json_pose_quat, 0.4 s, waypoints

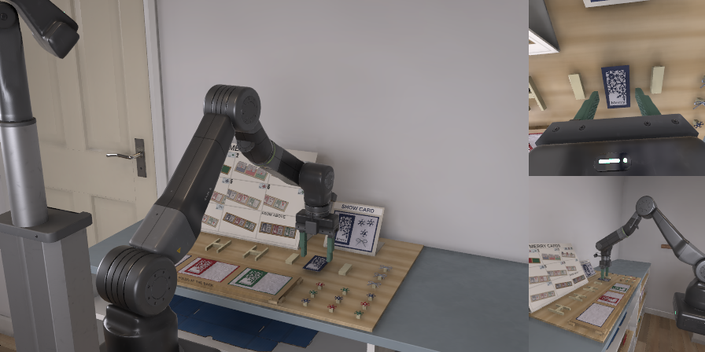R 655 -137 49, -1 0 -100, 0 -100 0, 66. Base. Camera -761 -711 756, 85 44 -30, 46 -89 -2
{"arm": {"position": [0.655, -0.137, 0.049], "rotation": [0.000, -1.000, -0.001, 0.003], "gripper": 0.066}, "base": [0.000, 0.000, 0.000]}

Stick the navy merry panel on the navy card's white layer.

{"arm": {"position": [0.657, -0.138, 0.031], "rotation": [0.000, -1.000, -0.001, 0.002]}}
